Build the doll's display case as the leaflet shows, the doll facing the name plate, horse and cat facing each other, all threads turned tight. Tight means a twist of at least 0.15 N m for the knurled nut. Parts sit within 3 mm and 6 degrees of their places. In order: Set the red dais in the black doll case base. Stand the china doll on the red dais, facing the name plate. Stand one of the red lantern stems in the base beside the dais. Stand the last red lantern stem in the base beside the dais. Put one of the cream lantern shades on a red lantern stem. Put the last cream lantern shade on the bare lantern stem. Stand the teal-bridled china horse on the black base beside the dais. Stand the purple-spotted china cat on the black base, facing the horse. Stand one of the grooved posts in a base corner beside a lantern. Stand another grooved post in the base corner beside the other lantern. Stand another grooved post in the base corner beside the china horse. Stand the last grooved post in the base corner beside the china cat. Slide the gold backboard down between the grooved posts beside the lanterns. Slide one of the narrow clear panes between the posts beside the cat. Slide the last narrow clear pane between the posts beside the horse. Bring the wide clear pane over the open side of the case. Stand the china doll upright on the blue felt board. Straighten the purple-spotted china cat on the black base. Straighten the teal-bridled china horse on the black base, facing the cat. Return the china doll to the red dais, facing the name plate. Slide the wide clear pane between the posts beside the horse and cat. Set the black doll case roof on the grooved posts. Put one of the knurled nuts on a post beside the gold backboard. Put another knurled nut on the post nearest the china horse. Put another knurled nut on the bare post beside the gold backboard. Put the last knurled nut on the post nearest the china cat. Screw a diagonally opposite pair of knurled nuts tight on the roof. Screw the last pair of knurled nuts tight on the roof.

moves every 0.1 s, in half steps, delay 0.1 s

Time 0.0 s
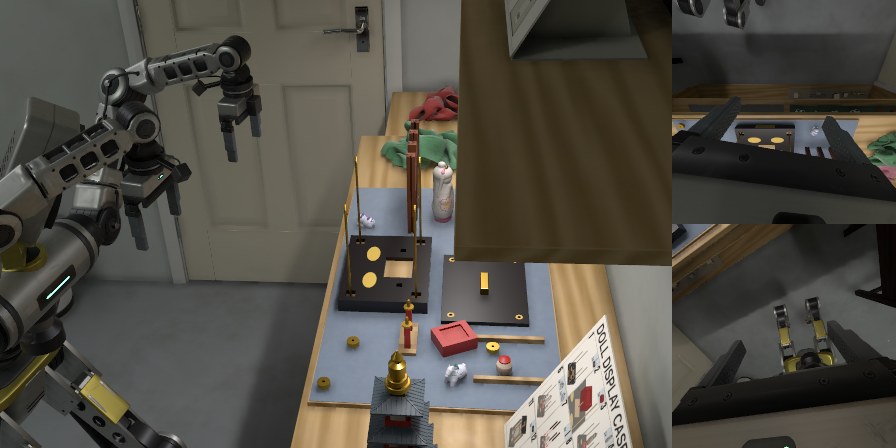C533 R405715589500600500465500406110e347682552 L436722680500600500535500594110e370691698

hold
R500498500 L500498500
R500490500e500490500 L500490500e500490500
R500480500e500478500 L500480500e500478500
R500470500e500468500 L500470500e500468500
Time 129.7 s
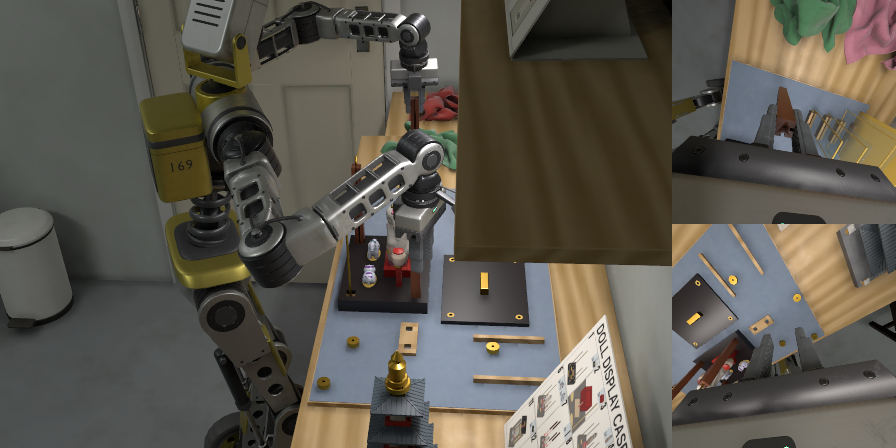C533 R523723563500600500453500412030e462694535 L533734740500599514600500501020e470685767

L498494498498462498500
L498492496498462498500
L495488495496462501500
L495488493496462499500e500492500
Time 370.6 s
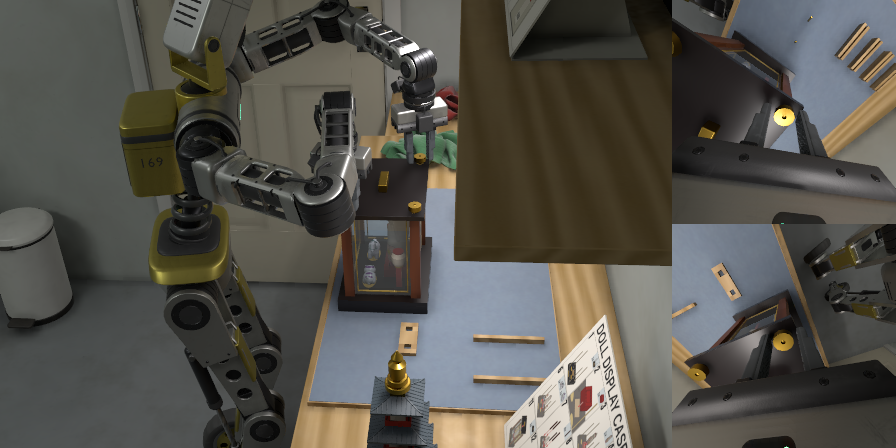C533 R489732628500600500401500513034e483687557 L531731673500600500591500542034e488670731

R500500500502398500500 L500500500500398500500
R500500500502398500500 L500500500500398500500
R500500500500396500500 L500500500498398500500e495484495
R500500500500396500500 L502500500500398500500
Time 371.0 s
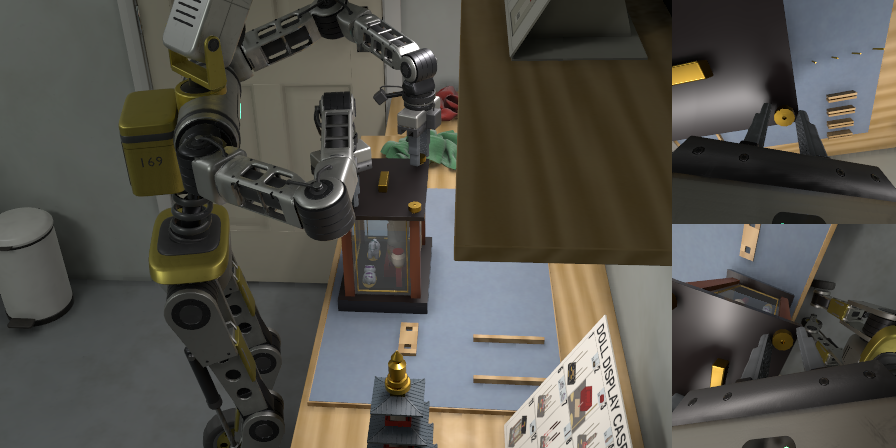C533 R489732628500600500421500439034e483688557 L531731673500600500535500594034e487666729

R500500500500398500500 L500498500500398500500
R500500500500398500500e502502502 L500500498500398500500e495482491
R500498500500398498500 L500500500500398500500
R500500500500398498500 L500498500500398500500
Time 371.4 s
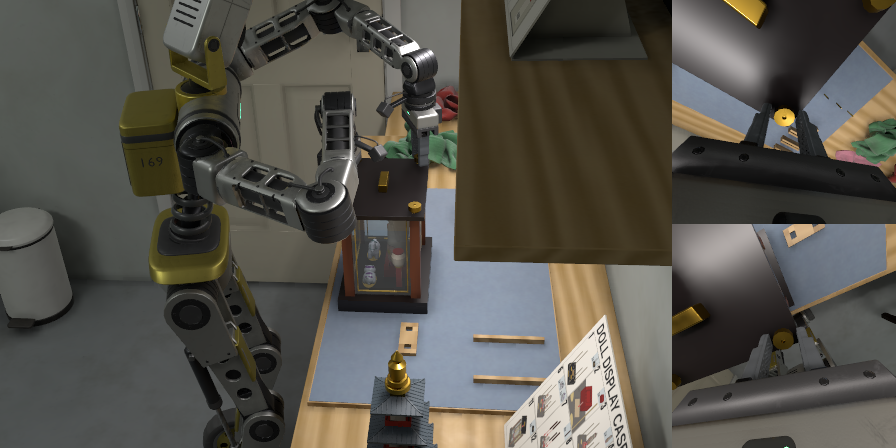C533 R489731628500600500477500403034e484689557 L531731673500600501468499595034e486663728

R500500500500398500500 L500500500500398500500e493482491
R500500500500398500500 L500500500500398498500
R500500500500398500500 L500500500500398498500e491478489
R500500500500404500466 L500500502500406500466
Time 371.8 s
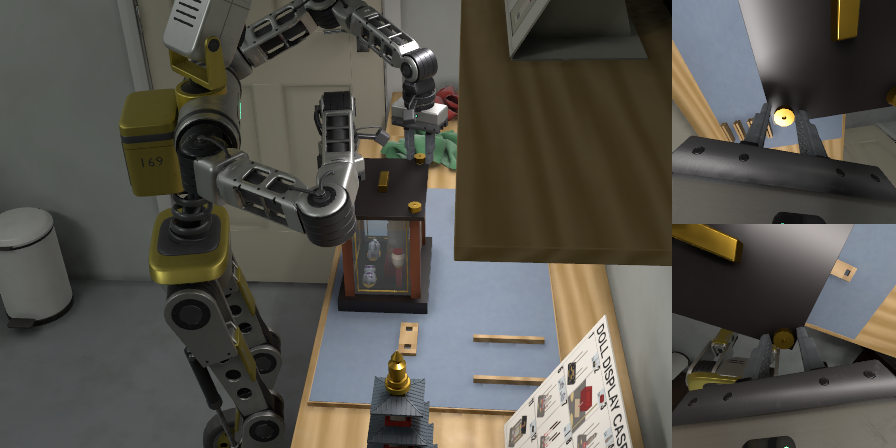C533 R489731628500600501552500415034e484691557 L531731673500600500410500544034e485660726

R500500500500442500500 L500500500500444500500
R500500500500490500500 L500500500500490500500
R500500500500542500500e500490500 L500500500500542500500
R500500500500582500500 L500500500500582500500
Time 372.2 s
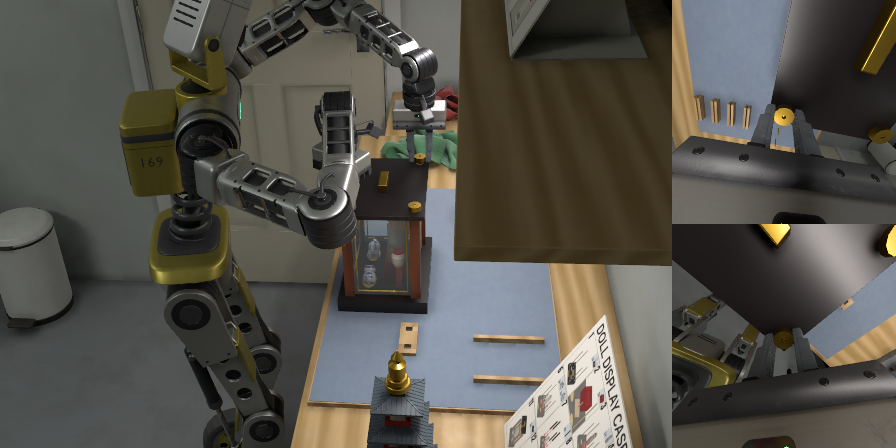C533 R489731628500600500574500433024e484692557 L531731673500600501402500517025e484657724

R500500500500600500500 L500500500500600500500e505516511
R500500500500602500500 L500500500500602500500
R500500500500602500500 L500500500500602502500
R500500500500602500500e498488498 L500500500500602502500e505516509
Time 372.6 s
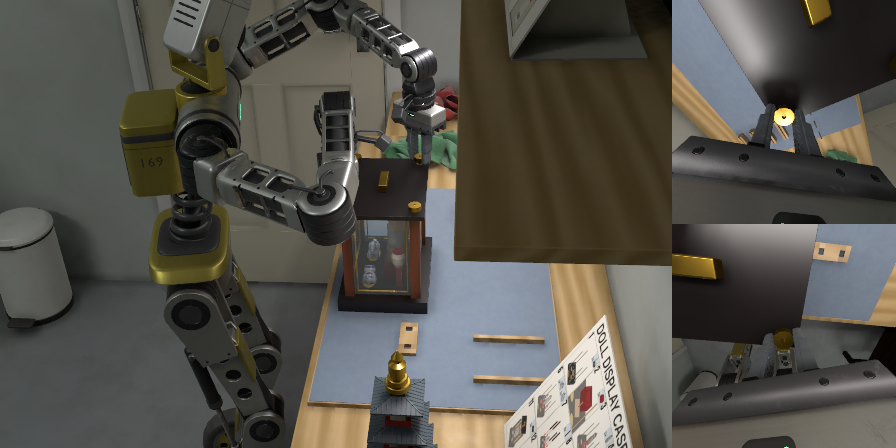C533 R489731628500600500509500400024e484691557 L531731673500600500440500580025e485661727

R502500500500602500500 L500500500500602500500
R500500498500602502500 L500500500500602500500
R500500498500604500500 L500500500500602500500e505514505
R500500498500604500500 L500500500500602500500
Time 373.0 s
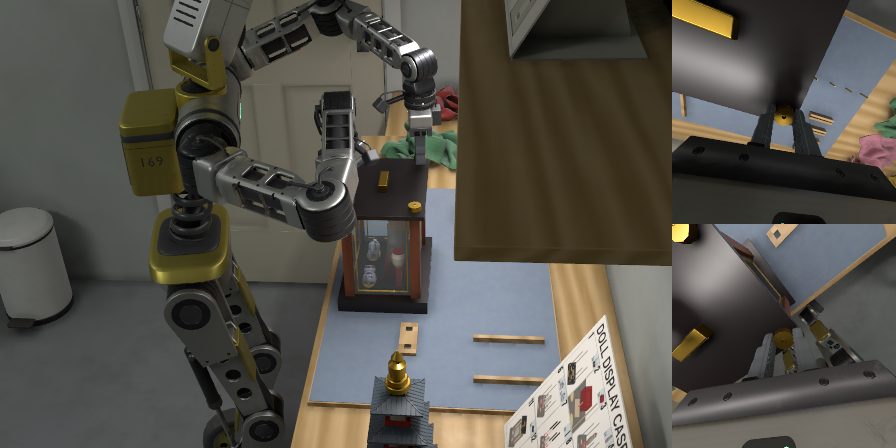C533 R489731628500600501437500423024e484689557 L531731673500600500513500599025e487665729

R500500498500602500500 L500500500500602500500
R499500496500602500500e498488496 L500500500500602500500e502512504
R499500496500602500500 L500500500500602500500
R499500496500602502500 L500500500500602500500
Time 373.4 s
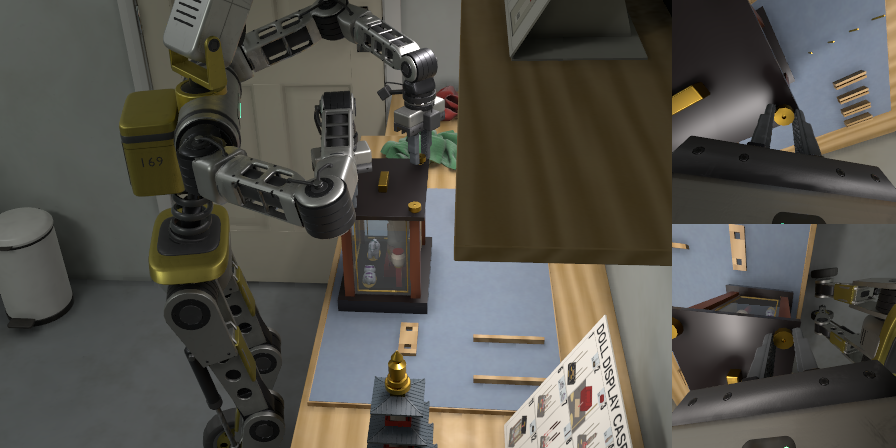C533 R489731628500600501400500490024e483687557 L531731673500600500579500561025e488668730

R498500496498602502500 L500500500500602500500e502510504
R498500496498602502500 L500500500500602500500
R498500500500602500500 L500500500500602500500
R498500500500602500500e498486498 L500500500500602500500e502510502
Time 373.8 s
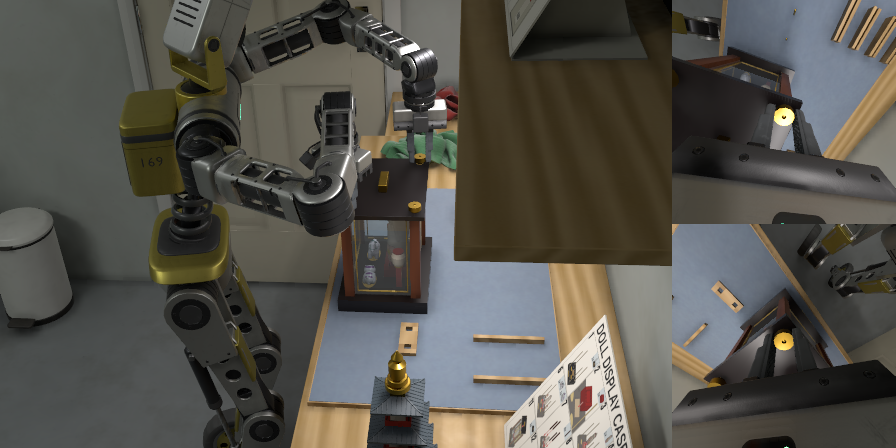C533 R489732628500600500422500563023e483686556 L531731673500600500599500488025e488671731

R498500500500602502500 L500500500500602500500
R498500498500602502500 L500500500500602500500
R500500498500602502500 L500500500500602500500e500506502
R500500498500602502500 L500500500500602500500
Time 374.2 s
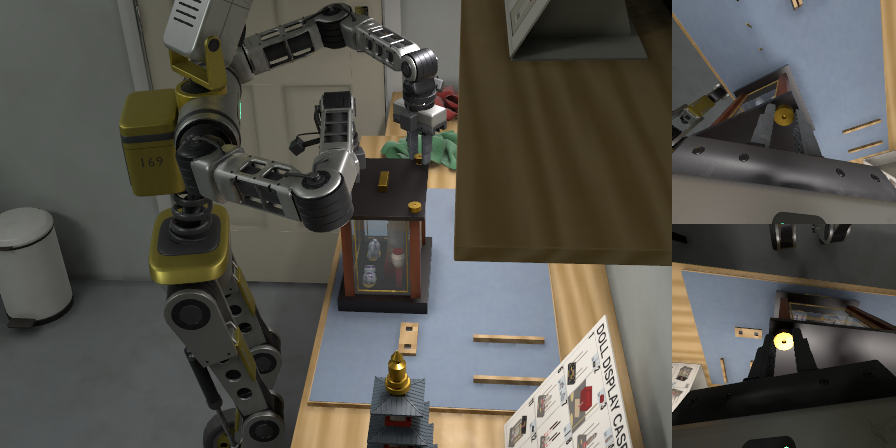C533 R489732628500600500489500599023e483683556 L531731673500600500562500422025e489674732

R500500498500604500500 L500500500500602500500
R500498498500604500500e496484501 L500500500500602500500
R500498498500602500500 L500500500500602498500
R500498498500594502500 L500500500500594498500e500500502
